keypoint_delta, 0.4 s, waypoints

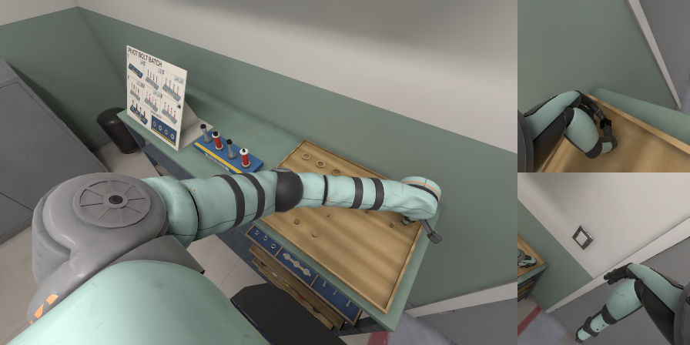R 505 75 -24, 0 100 0, 64 0 76, 81, tips 13 -10 103, 18 89 104, 3 90 105. L 400 575 275, 0 100 0, -89 0 -46, 6, tips 15 -25 90, 15 -51 92, 6 -37 58. Base. Head 40 47. Camera 582, -5 77 63, 100 6 0

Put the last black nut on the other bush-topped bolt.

R500500500500500500500500500 L496487502505501503494501498t500497499i500504499m500500496 B500499500
